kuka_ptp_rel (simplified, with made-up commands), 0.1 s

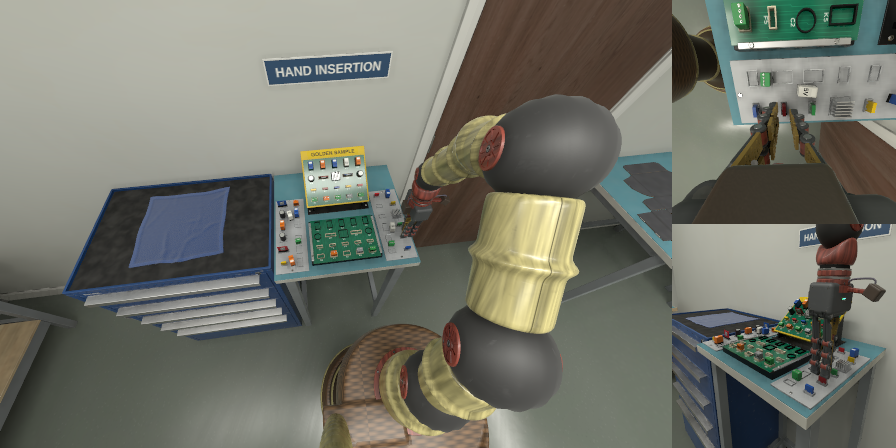R joints 13 9 29 106 0 36 -107, 504 -106 54, 0 0 -100, 100 6 0, 18. Torso joints 300. Camera 48 185 819, 55 -4 -84, -8 -100 0

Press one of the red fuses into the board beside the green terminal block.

; hold
